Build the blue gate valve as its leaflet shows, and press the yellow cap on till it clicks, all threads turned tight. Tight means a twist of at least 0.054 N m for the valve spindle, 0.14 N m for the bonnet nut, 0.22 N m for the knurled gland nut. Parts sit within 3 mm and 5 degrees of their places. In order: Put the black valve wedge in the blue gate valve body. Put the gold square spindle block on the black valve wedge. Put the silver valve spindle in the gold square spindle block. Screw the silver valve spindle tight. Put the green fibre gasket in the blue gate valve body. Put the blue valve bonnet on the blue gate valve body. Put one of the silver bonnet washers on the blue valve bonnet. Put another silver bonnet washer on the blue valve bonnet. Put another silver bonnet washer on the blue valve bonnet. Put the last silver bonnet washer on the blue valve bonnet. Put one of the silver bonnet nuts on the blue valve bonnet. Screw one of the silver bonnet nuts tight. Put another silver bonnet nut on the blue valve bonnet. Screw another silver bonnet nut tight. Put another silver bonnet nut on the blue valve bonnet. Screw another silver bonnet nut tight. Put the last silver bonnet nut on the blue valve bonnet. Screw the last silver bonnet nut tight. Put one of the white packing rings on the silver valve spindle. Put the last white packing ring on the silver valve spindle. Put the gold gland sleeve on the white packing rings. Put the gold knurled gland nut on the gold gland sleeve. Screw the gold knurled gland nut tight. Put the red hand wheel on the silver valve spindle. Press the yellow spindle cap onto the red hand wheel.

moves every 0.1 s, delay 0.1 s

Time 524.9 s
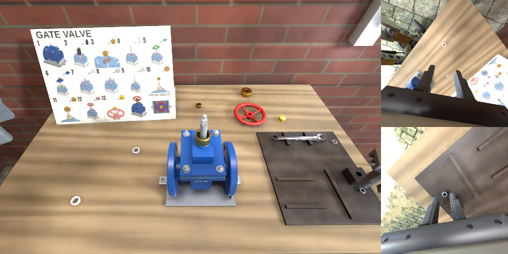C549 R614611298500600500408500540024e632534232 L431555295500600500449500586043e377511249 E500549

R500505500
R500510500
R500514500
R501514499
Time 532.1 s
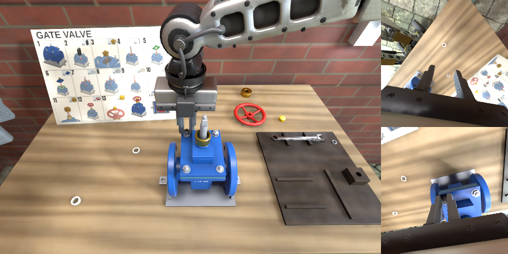C549 R499583319499600501599501490012e567506304 L431555295500600500449500586043e377511249 E500549

R501500500500508500510
R499500501500479500508
R498500501500456499500
R498500500500445499500
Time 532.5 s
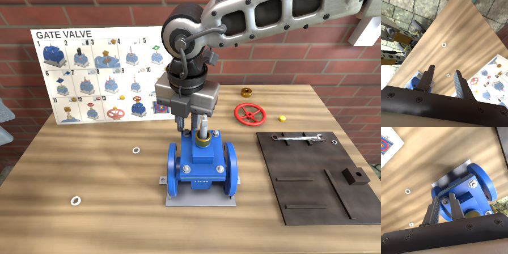C549 R500583319500600500597501474021e567506303 L431555295500600500449500586043e377511249 E500549

R497500499500443500500e501507502
R497500499500443500500
R497500499500444500500
R498500498500444500500
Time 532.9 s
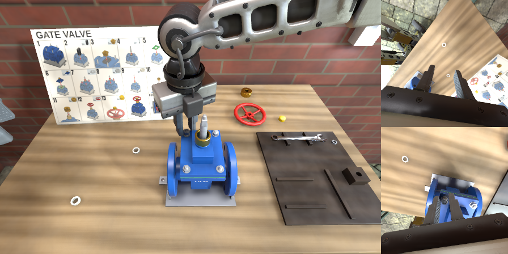C549 R499583319500600500590500544020e567509304 L431555295500600500449500586043e377511249 E500549

R499500498500444500500
R500500497500443500500
R500500498500447500487
R500500499500467500500
